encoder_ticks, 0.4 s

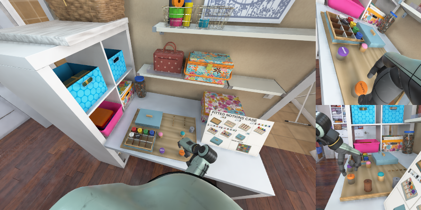R joints 12 -5 121 35 -100 -59, 446 49 87, 0 0 -100, 52 85 0, 33, tips 19 20 149, 20 92 150, 8 52 89, -13 49 80. Torso joints 656. Base. Head 33 46. Camera 98 43 878, 59 37 -72, 54 -84 0
2179,1991,3425,2444,915,1378,33,19,20,149,20,92,150,8,52,89,-13,49,80,656,0,0,2048,2418,2570

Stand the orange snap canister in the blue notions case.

2177,1975,3383,2438,964,1347,22,19,27,149,20,84,150,8,53,89,-13,49,79,656,0,0,2048,2418,2570
